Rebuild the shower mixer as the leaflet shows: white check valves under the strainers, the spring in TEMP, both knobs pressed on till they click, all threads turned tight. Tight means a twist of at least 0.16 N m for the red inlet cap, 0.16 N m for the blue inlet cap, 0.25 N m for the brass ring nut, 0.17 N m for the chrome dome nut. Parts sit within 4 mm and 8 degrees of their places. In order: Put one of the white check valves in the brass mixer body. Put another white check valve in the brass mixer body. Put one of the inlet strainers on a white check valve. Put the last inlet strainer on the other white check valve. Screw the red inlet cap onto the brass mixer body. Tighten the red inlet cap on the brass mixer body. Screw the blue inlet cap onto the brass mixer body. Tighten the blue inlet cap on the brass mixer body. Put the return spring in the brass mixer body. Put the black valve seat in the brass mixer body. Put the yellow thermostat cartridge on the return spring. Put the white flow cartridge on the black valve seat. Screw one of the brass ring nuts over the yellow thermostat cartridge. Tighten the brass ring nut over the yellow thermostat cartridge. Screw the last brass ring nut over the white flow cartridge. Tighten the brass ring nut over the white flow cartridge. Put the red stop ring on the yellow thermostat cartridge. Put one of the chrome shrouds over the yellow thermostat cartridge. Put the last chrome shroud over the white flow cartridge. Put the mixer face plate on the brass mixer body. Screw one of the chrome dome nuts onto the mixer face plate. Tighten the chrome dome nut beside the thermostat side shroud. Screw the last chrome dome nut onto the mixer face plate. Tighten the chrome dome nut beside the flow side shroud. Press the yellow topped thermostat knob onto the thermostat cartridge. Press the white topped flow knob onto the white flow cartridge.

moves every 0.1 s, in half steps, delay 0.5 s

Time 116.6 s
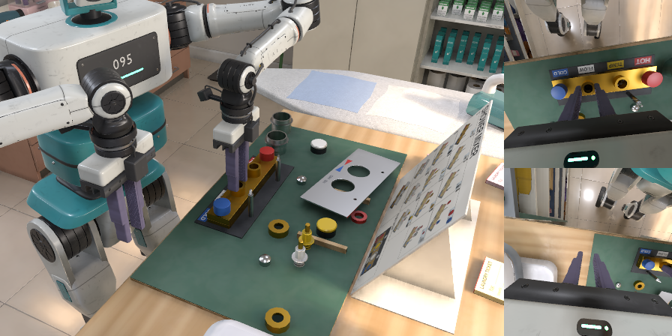C535 R450651414500600500544500590027e383590381 L494676482500600500543500590032e530596547

L568478429500536500500
L582494417500536500500e494504449
L586504413499536499500e491506438
L587512411499536499500e488512433
L584518414499536499500
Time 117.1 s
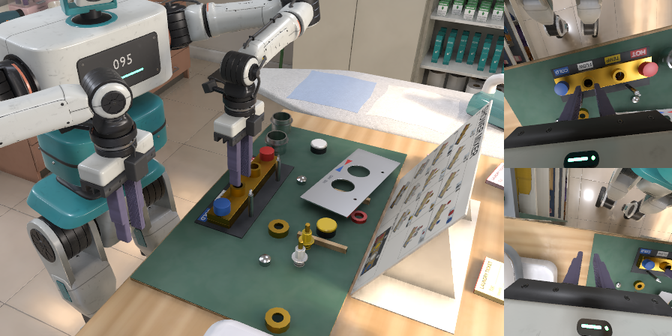C535 R449651414500600500544500590027e383590381 L497668479500600500557500582032e530593545

L574518426498538496500
L559514440498534496500
L533508465497520497500
L511504488
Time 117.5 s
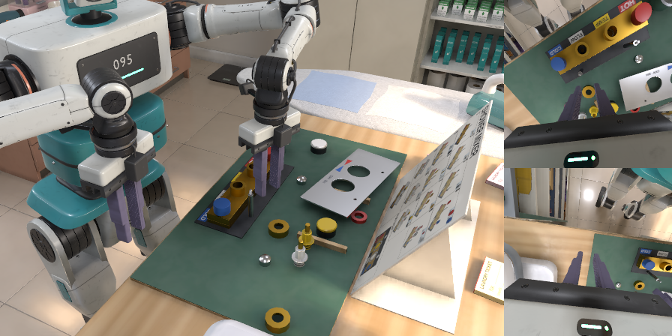C535 R450651414500600500544500590027e383590381 L515667461499600500577501564032e528595532

hold
hold
L506512500
L508526500
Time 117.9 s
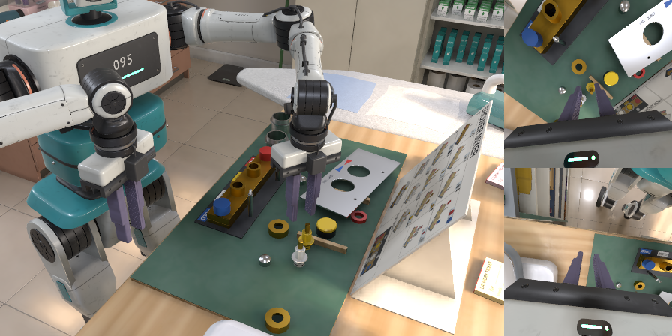C535 R450651414500600500544500590027e383590381 L529670446499600501591501542032e524599520

L506542500
L500550500
L499544499
L500530500
